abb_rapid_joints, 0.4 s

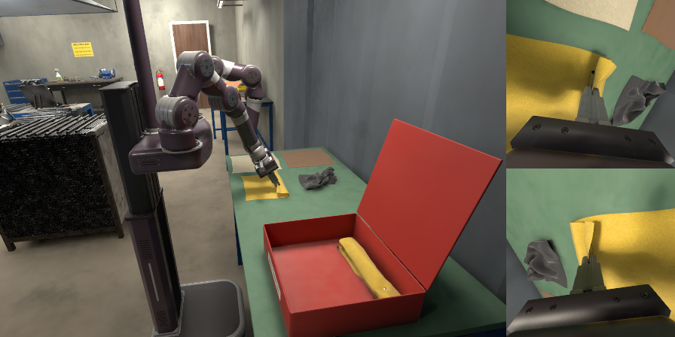R joints -46 37 86 30 -72 21 22, 424 74 39, 47 0 -88, -88 0 -47, 2. L joints 1 50 43 99 -1 -40 -90, 424 192 39, 48 -1 -88, 88 0 48, 2. Torso joints 874. Base. Camera 187 -1088 631, 10 91 -40, 99 -13 -4
T_ROB_R: MoveAbsJ [-45.6,37.0,85.6,29.7,-71.7,20.9,22.5], vmax, fine, tool0;
T_ROB_R: g_MoveTo 2.1;
T_ROB_L: MoveAbsJ [0.8,49.8,42.9,99.3,-1.3,-40.4,-89.9], vmax, fine, tool0;
T_ROB_L: g_MoveTo 2.1;
Set_torso [874.4];
Set_base [0.0,0.0,0.0];

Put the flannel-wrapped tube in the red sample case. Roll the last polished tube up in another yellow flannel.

T_ROB_R: MoveAbsJ [-46.9,34.4,89.4,28.7,-73.2,21.8,25.1], vmax, fine, tool0;
T_ROB_R: g_MoveTo 20.1;
T_ROB_L: MoveAbsJ [1.0,48.8,44.1,100.9,-1.2,-42.6,-90.2], vmax, fine, tool0;
T_ROB_L: g_MoveTo 20.1;
